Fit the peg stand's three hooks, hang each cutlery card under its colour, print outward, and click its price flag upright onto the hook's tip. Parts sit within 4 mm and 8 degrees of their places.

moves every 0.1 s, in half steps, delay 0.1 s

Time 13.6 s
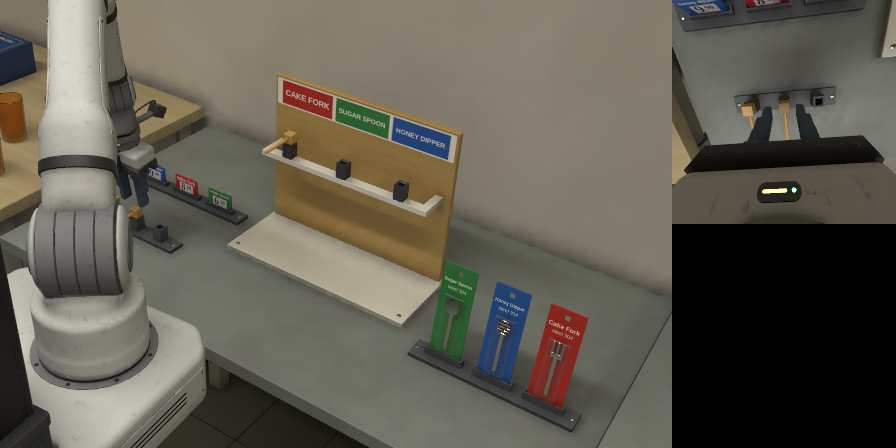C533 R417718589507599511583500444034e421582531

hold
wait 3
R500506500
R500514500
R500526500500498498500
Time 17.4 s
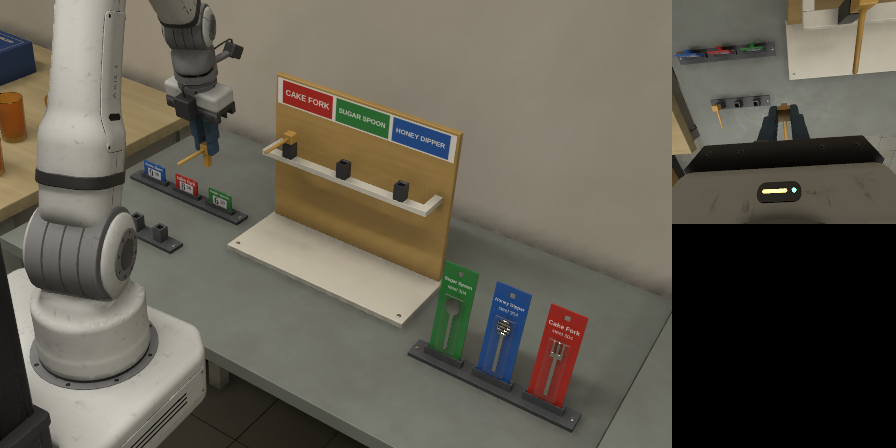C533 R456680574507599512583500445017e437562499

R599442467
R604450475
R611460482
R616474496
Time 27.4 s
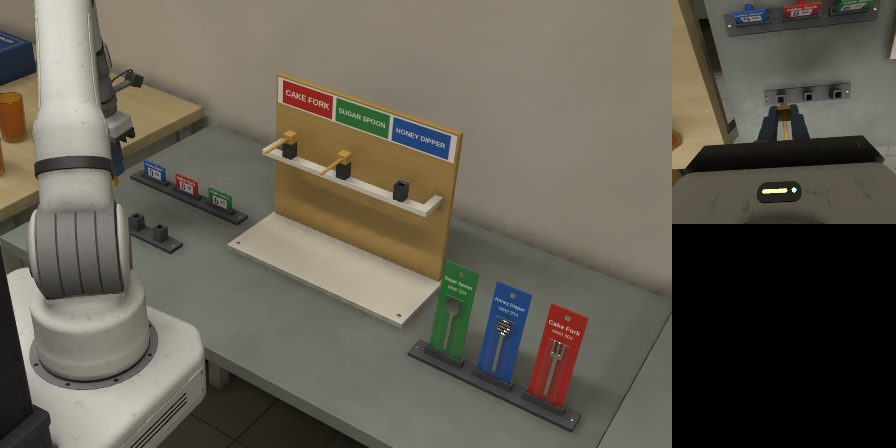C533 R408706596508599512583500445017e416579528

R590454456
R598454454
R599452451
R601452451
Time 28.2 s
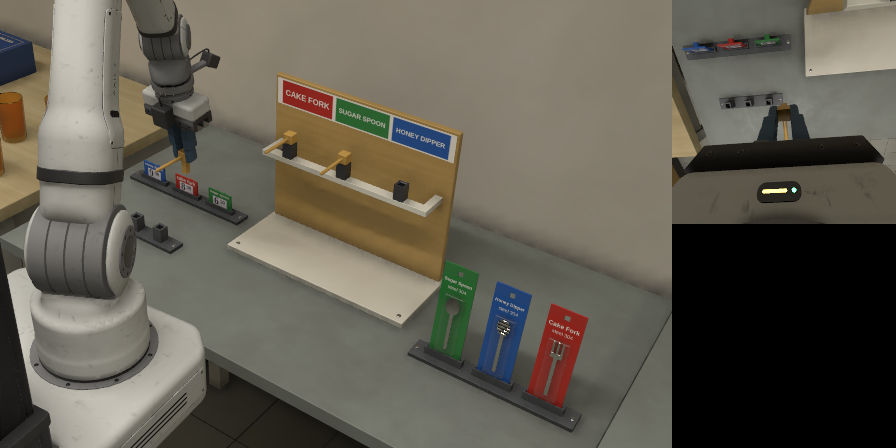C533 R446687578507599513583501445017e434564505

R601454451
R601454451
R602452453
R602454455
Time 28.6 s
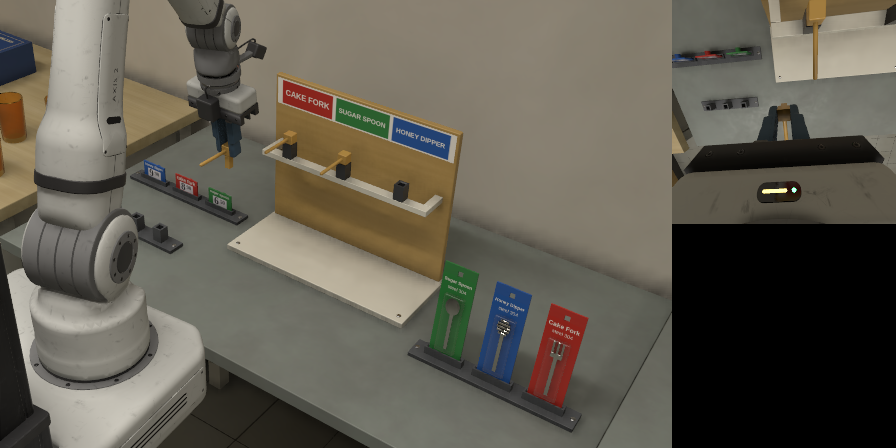C533 R466678568507599513583501445017e439560494

R604458457
R609464462
R613470468
R618476473
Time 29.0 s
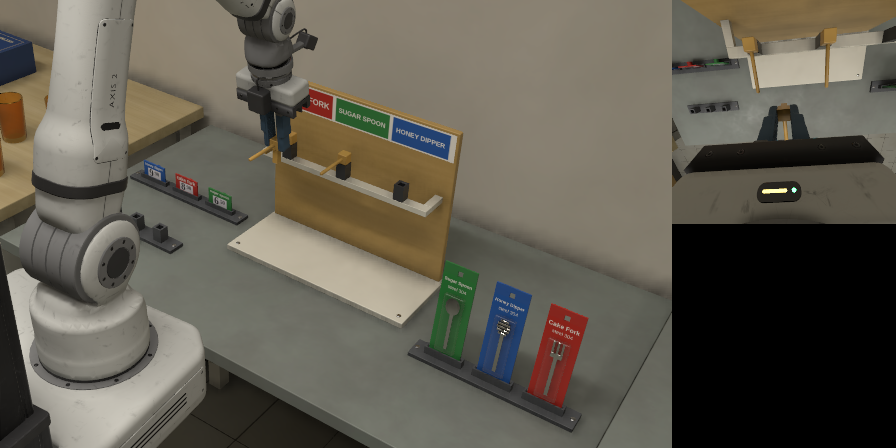C533 R488670560507599513583501445017e443559486

R618484479
R621490485
R620496489
R620500491500500500500
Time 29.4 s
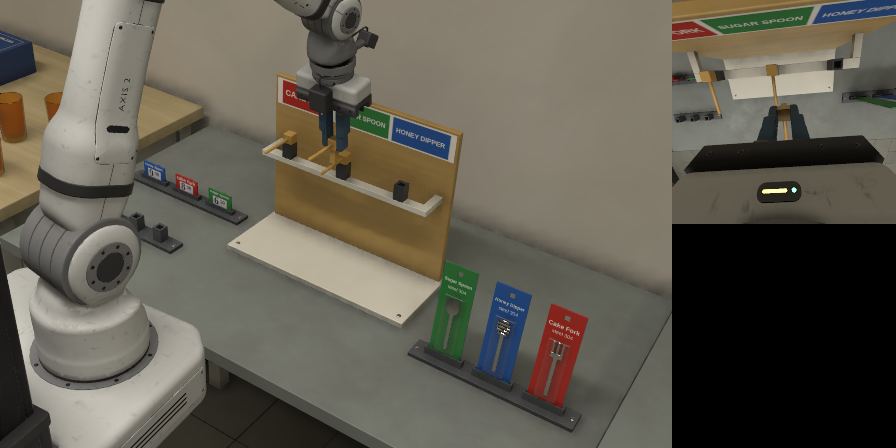C533 R511667556507599512583501445017e452561488

R612502494
R596506496
R572514496
R544522497
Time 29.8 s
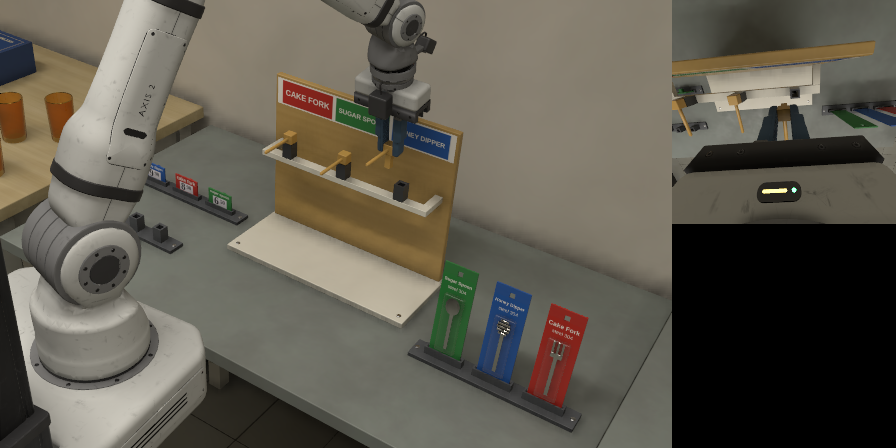C533 R533668555506599512583502445017e464566493

R520526500
R506518501
R500508500
hold
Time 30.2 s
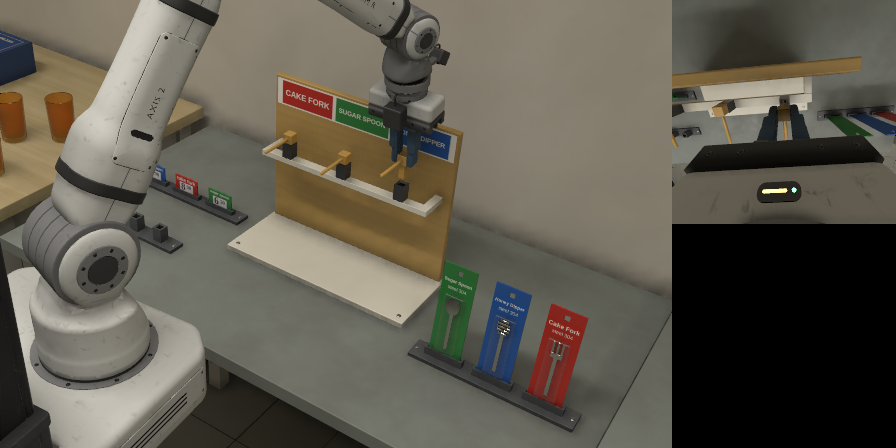C533 R537672555507599513583501445017e469569496

hold
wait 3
R500506500498500498500
R500514500
R500520500
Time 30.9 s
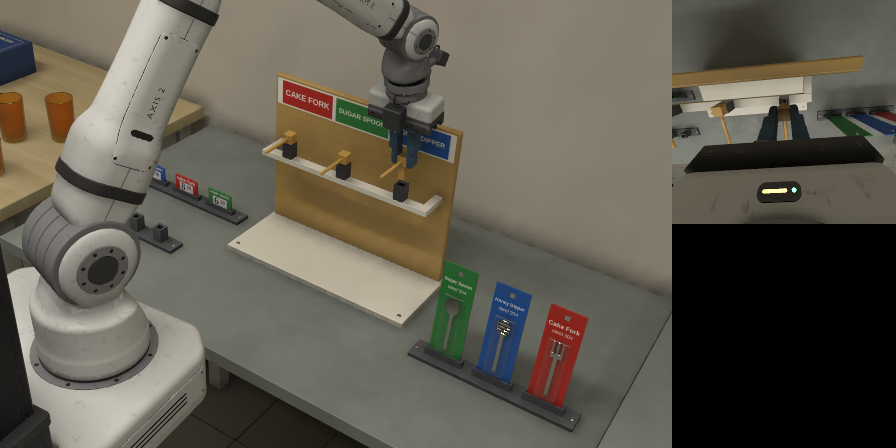C533 R537673555508599512583500445017e469569496

R500520500
R500524500
R500530500
R500530500
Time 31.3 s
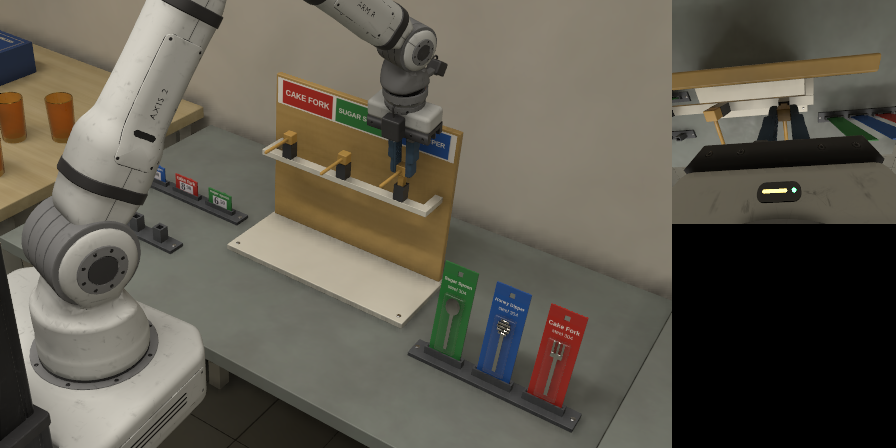C533 R537677555508599512583500445017e471570497

R500524500
R500512500
hold
hold
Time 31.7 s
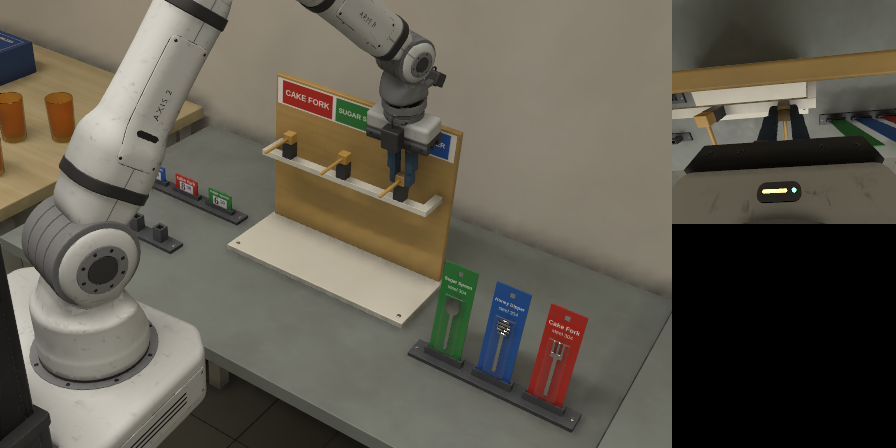C533 R537681555508599512583500445017e472571498

R500502500500500500517
hold
hold
hold
hold
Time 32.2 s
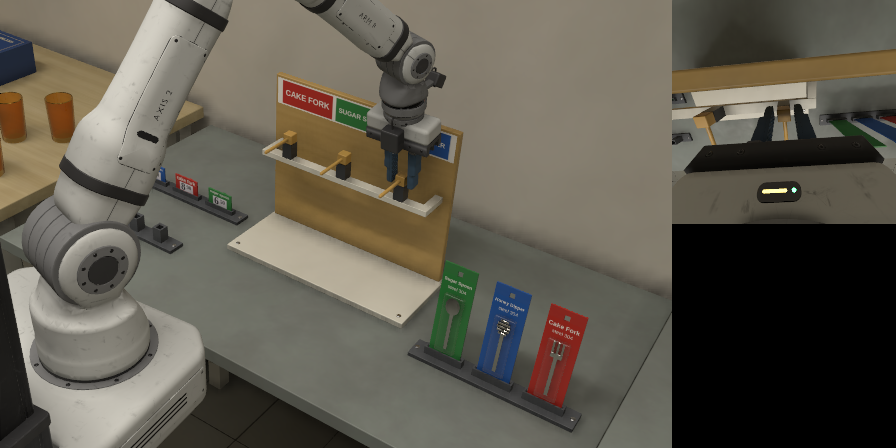C533 R537682555508599512583500445033e472571498

hold
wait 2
R498488498
R497474494
R499456486
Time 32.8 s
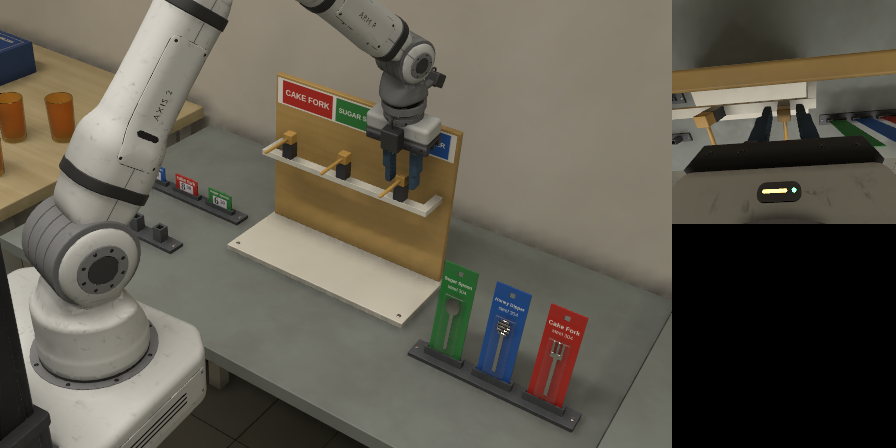C533 R537681555508599512583500445034e472571498

R501450476500500500536
R512466459
R526492441
R540512421500500500500
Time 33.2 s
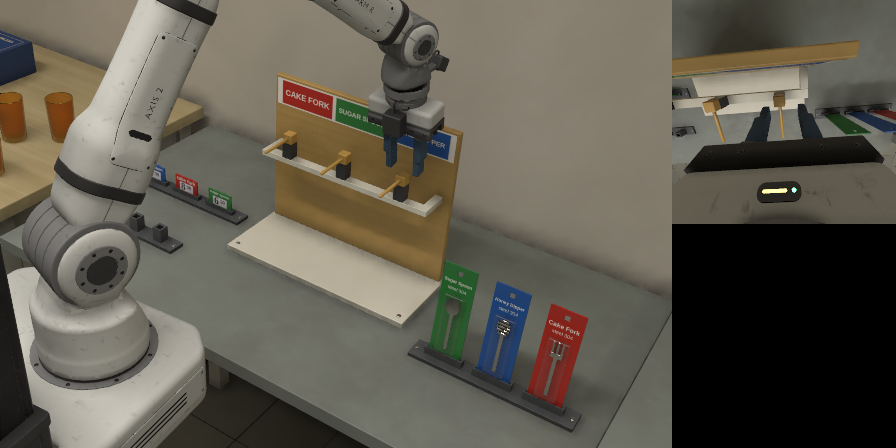C533 R537673550508599512583500445043e469568494

R547522409
R550524400502500498500
R552526400
R552524402
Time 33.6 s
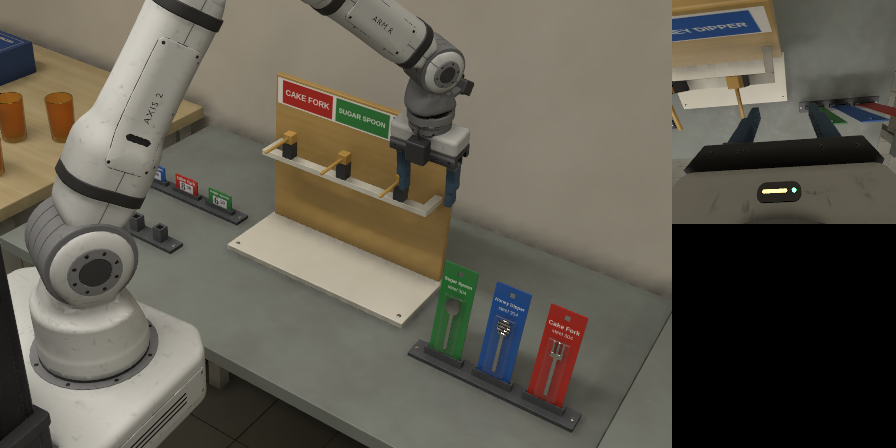C533 R546676533508599513583500445070e472568487

R549524408
R540528423
R530534441
R519534466500500498500
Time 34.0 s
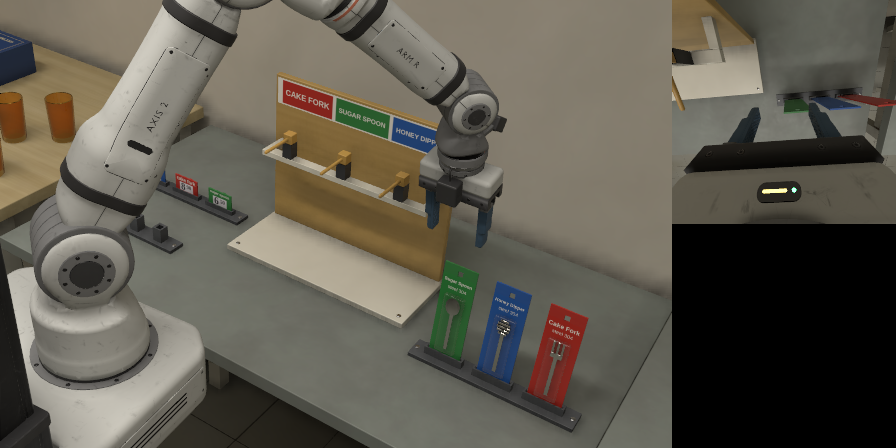C533 R556681515508599513583500445070e479570481

R508530485
R500518498
R500508500500502500500
hold
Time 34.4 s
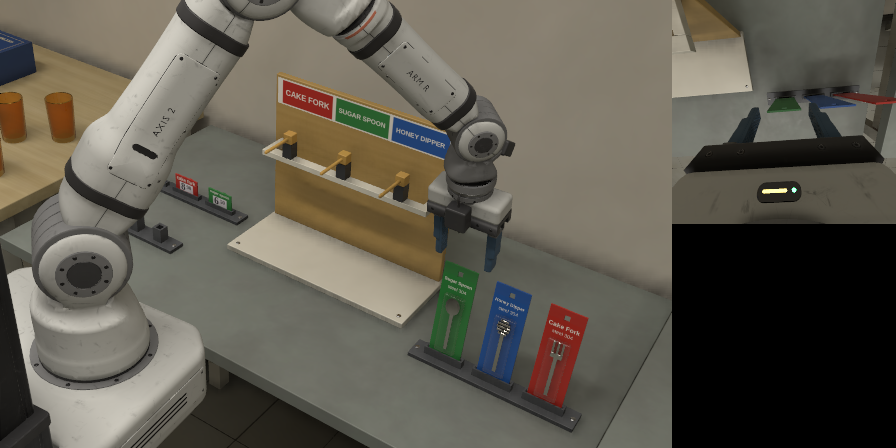C533 R558687510509599513583500445070e483572480

hold
hold
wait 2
R498508500
R498522498
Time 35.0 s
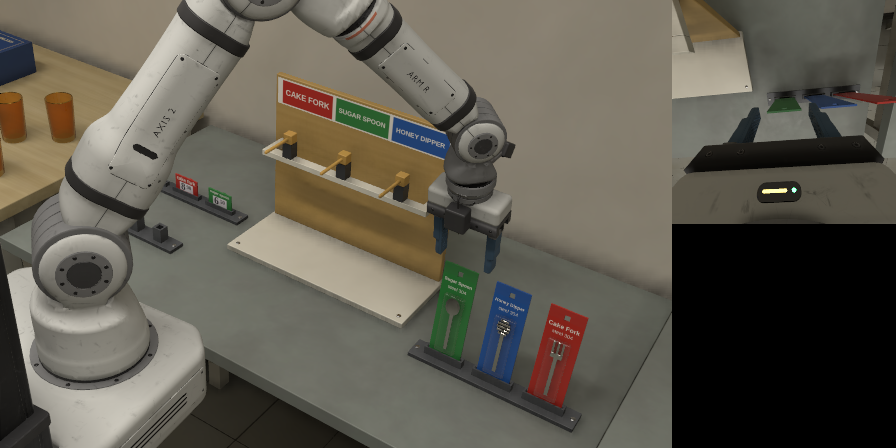C533 R558688510509599513583500444070e483572480

R498542498
R498552496
R498548496
R498532498500498500500
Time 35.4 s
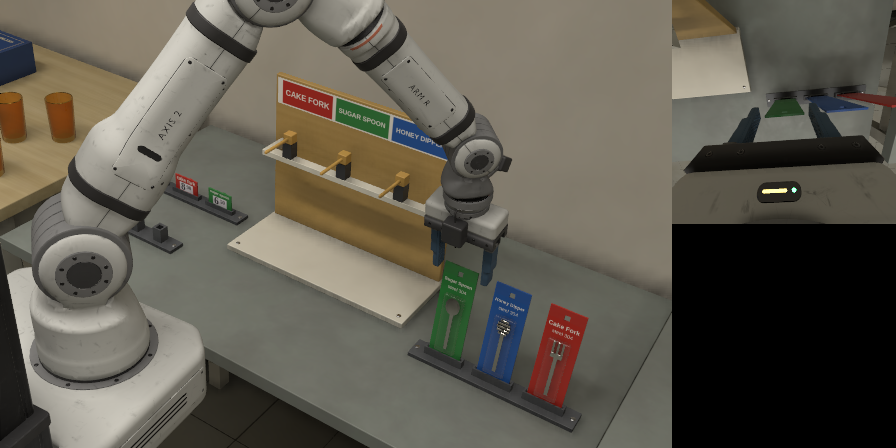C533 R558695510509599513583500444070e486574481

R500516500
hold
hold
R500498498500500500482
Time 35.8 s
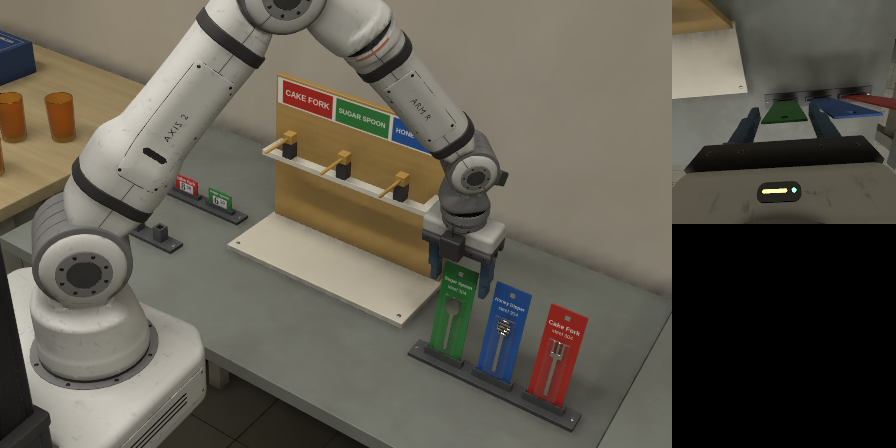C533 R558699510509599513583500445070e488576482

hold
hold
hold
hold
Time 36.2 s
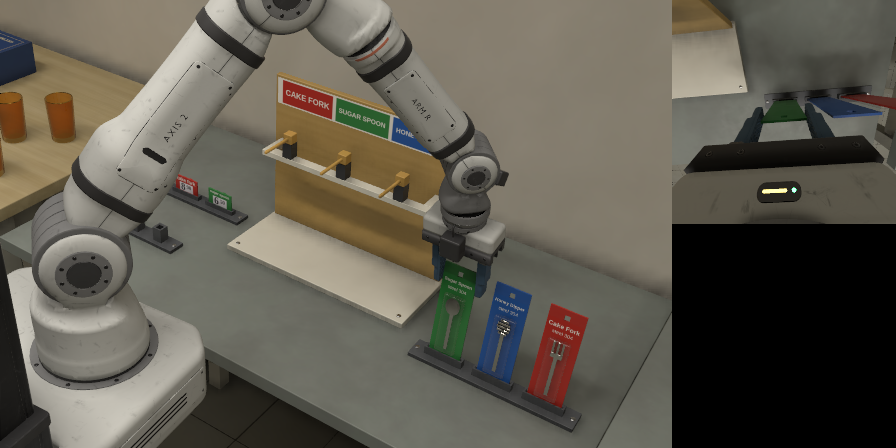C533 R558699510509599513583500445055e488576482

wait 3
R500488502
R500474504
R499452506
R495442509
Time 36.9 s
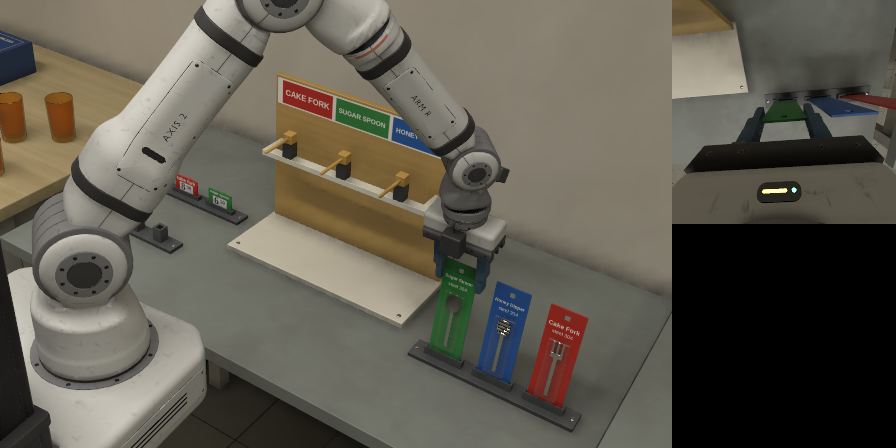C533 R558697510509599513583500445055e487575482

R478448518502500500500
R457468533
R435486547502500498500
R418494557504500498500
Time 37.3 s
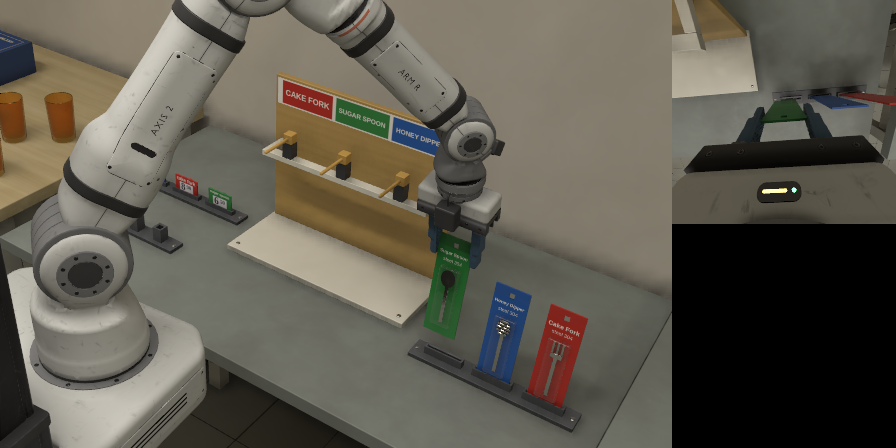C533 R554687514509599514583500445055e480570481

R406496562506500497500
R402496563
R402496565504500498500
R402496567506500497500
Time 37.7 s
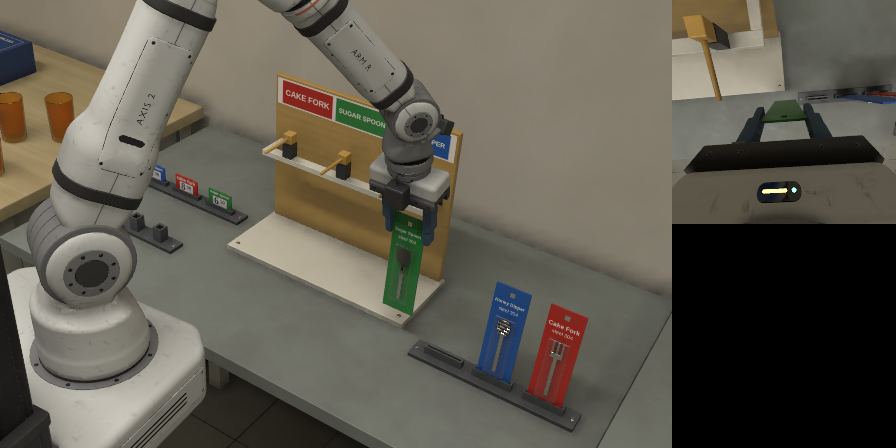C533 R536686525511598516583500445055e469565484

R402496565506500497500
R402496565506498499500
R404496564504498500500
R412496562504500498500
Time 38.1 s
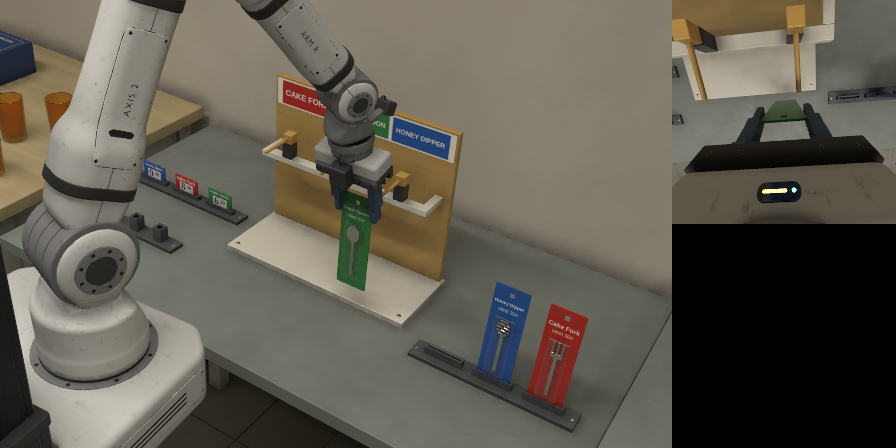C533 R516686538513597520583500445055e458562486

R430496558
R453496553
R481498544
R502498534
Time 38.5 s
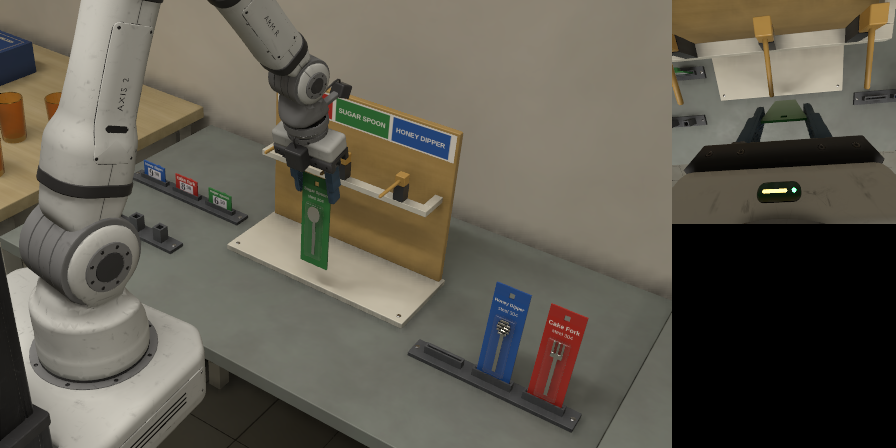C533 R501685550515597521583499445055e451561488

R506500517
hold
R500500500502500500500
hold
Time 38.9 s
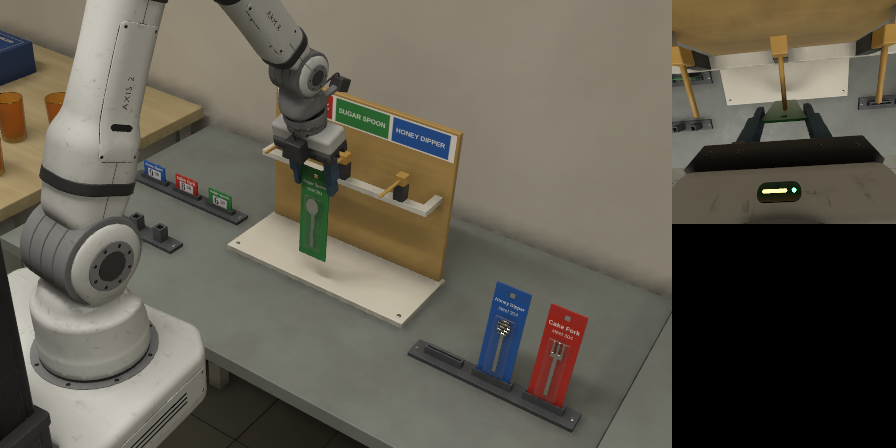C533 R501685555514597521583500445055e452562491

hold
hold
hold
R506498503502498498500
R513498511506498497500
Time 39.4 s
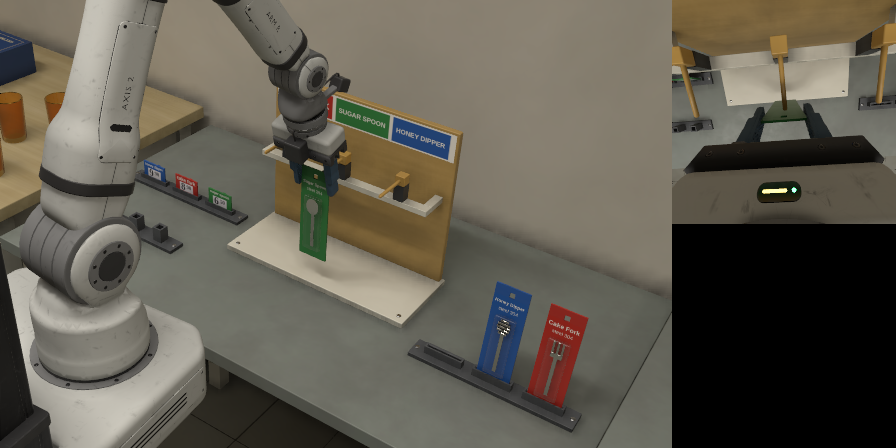C533 R502685555514597522583500445055e452561491

R516498514
R516500518
R519500526
R522500534
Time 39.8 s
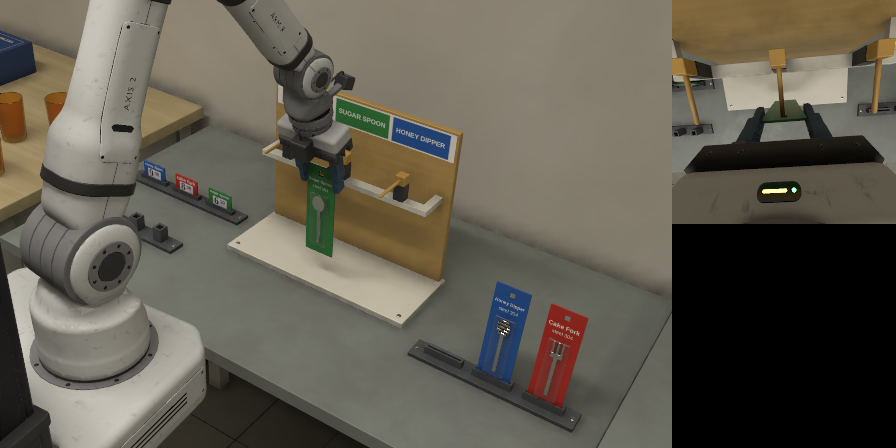C533 R504685557515596524584500445055e453562492

R519500532
R515504525
R509502513
hold
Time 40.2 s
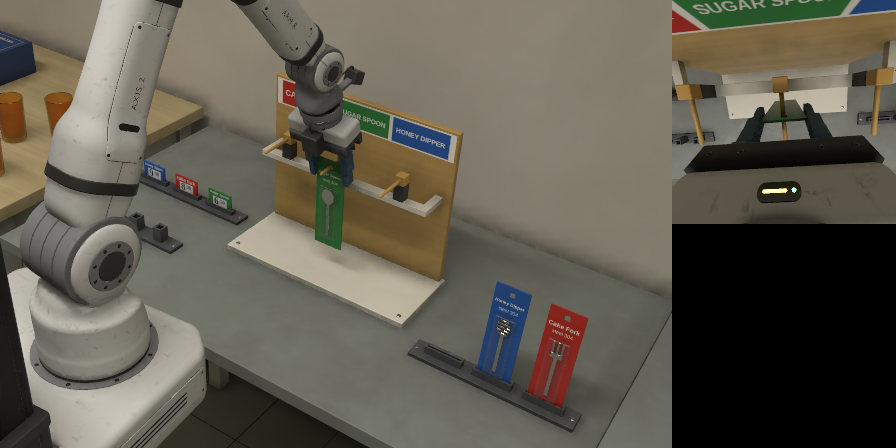C533 R508685563515596524584500445055e457564496

hold
hold
R500500500500500498515
hold
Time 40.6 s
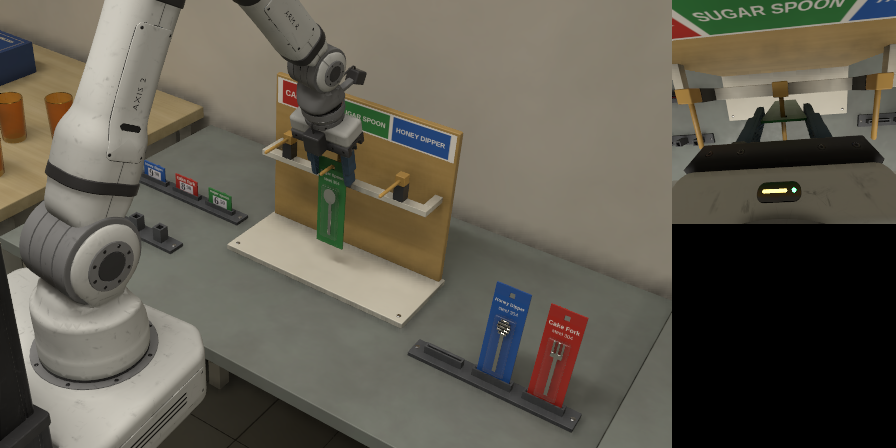C533 R509685564515596524584500445055e457565497

hold
hold
hold
hold
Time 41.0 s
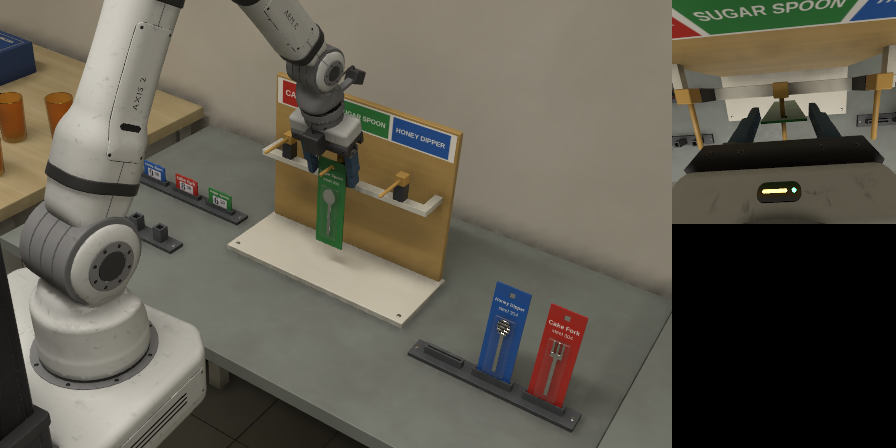C533 R509685564516596524584500446070e457565497

hold
hold
R498488496
R495472490
R490452483
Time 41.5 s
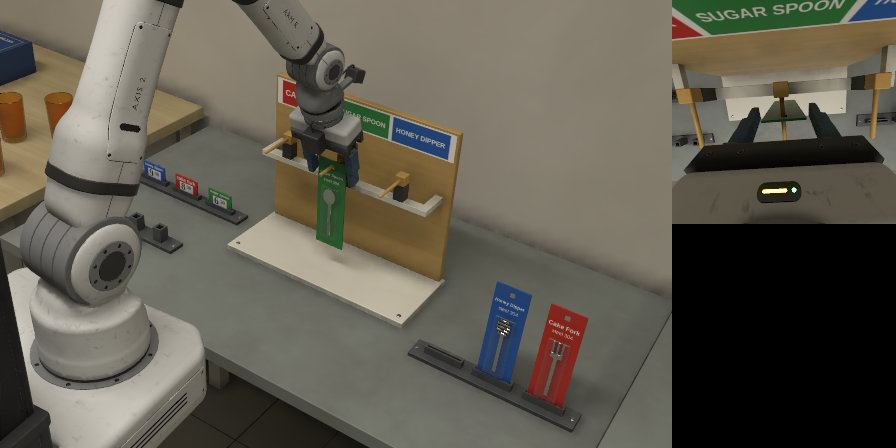C533 R508684564516596524584500446070e456564496

R489440475
R504444465
R523462455
R550486444498500502500
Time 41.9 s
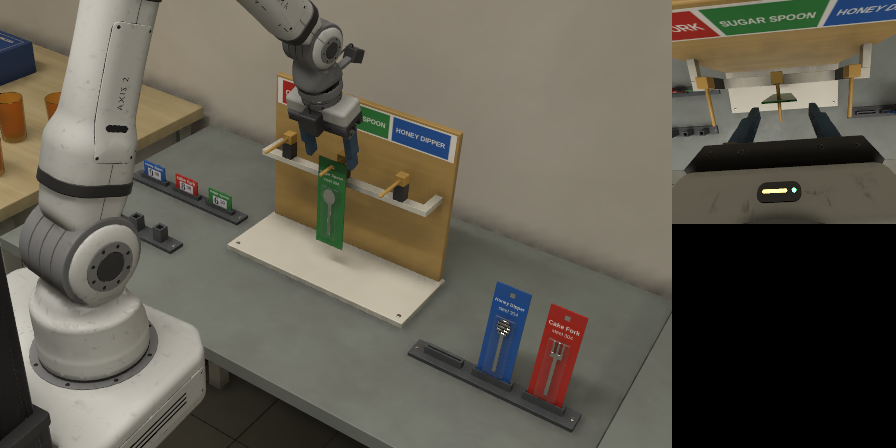C533 R508673558516596524584500446070e451561488

R568504437496500504500
R581512429494500505500
R587514426494500503500
R591512424494500501500
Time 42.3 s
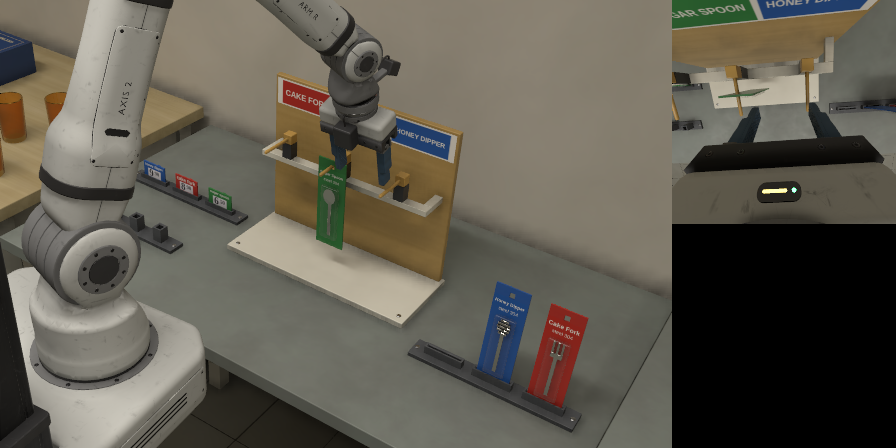C533 R522674545514597522584501446070e455561485

R590512422496502502500
R590512420496502502500
R588512420494502503500
R588514422494500501500
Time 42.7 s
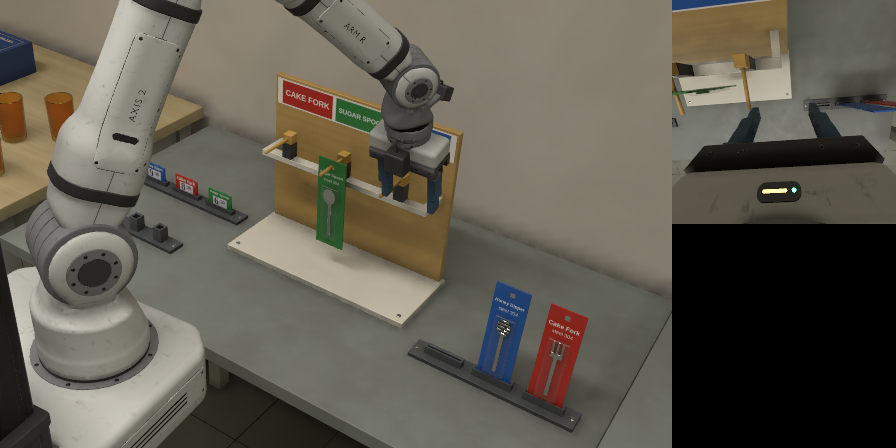C533 R540676529512597520584501445070e465564483

R589514424494500501500
R590514422494500503500
R590512422
R587512425496502502500
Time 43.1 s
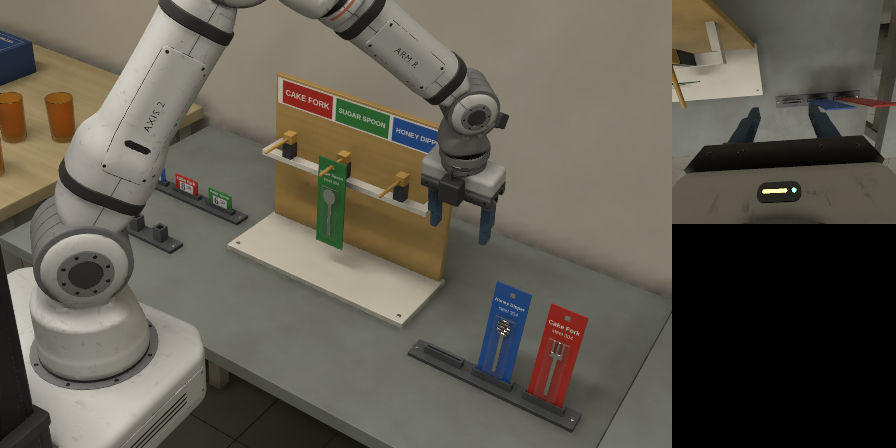C533 R558679514510598516584501445070e477568480

R581512429496502500500
R568518441496500500500
R553526454
R532530475498500500500
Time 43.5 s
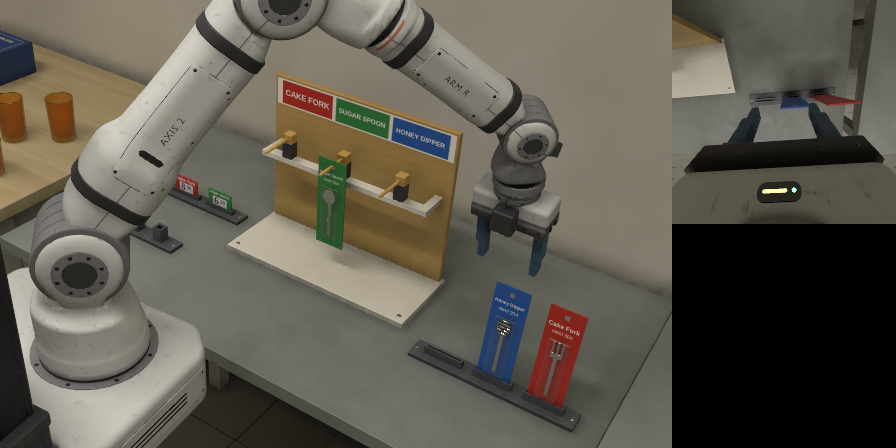C533 R574683501509599514584501445070e489575477

R515528488
R504518498
hold
R498500500
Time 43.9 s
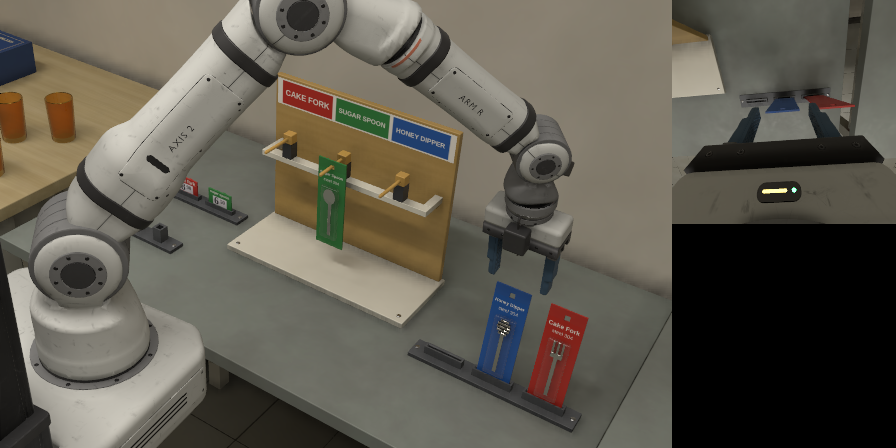C533 R577687498509599514583500445070e494579476

hold
hold
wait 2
R498510502
R496522502
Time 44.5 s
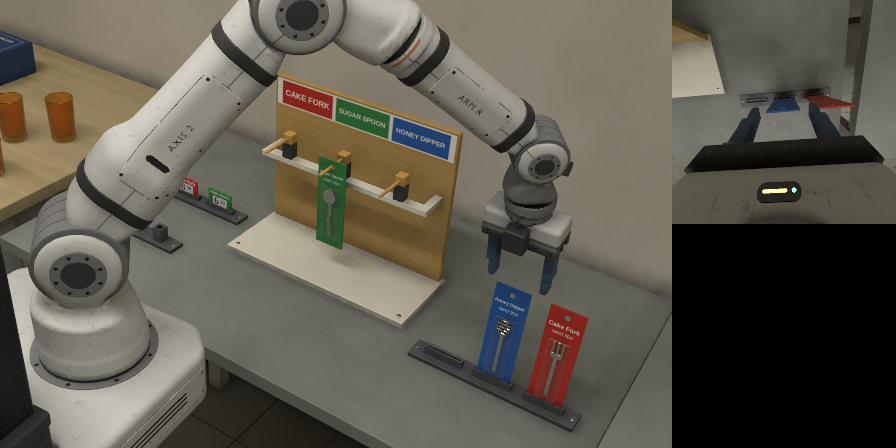C533 R576687498509599513583500445070e494579476

R494542501
R494554497
R496550496
R500534498
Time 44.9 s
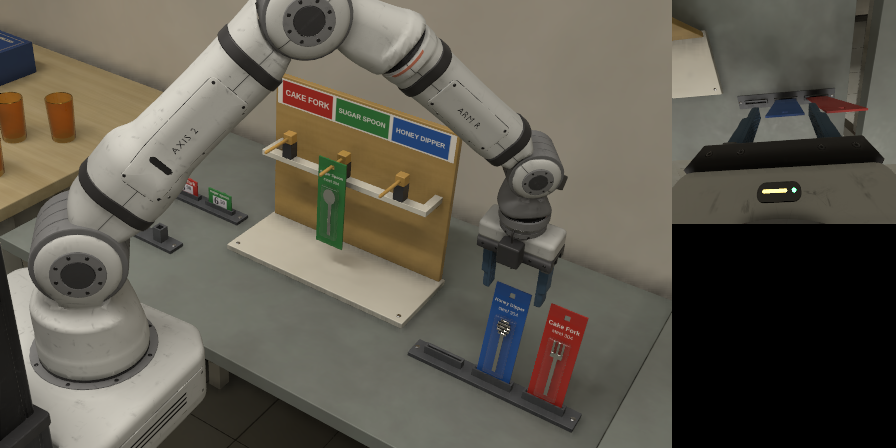C533 R575695498509599513583500445070e496581476

R498518498
hold
hold
R502498500500502498482
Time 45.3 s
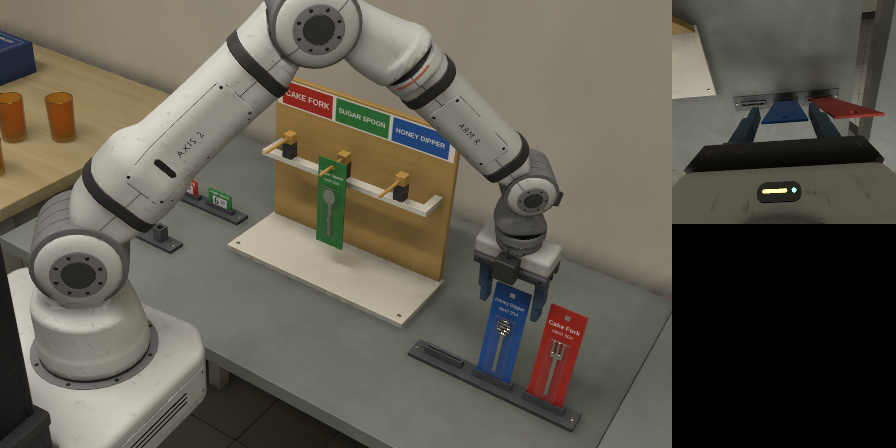C533 R575700498509599513583500445070e498583477

hold
R500498500500500500500
hold
hold
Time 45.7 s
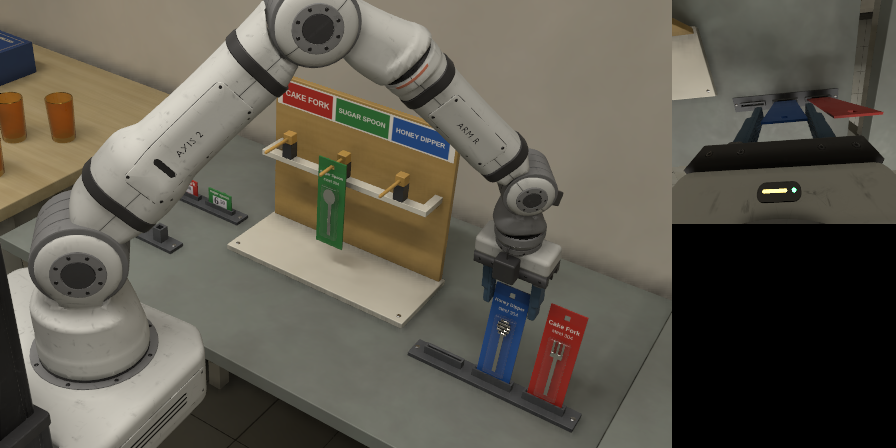C533 R575699498509599513583500444056e498583477

R500500500
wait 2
R500486502
R500470504
R499450506
R493442511
